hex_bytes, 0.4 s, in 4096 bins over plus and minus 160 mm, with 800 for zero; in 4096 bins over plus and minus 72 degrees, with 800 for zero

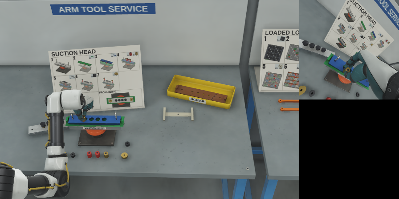R -346 1231 1162, 0 100 -1, 5 1 100, 11, tips 15 31 124, 24 54 126, 6 59 125, -10 41 56, -22 42 51. Base. Camera 1379, -3 70 71, 100 5 0

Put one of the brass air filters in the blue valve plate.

7E68C384D800800800FFF8008008008008008008008008007F48157F8800800800800800800
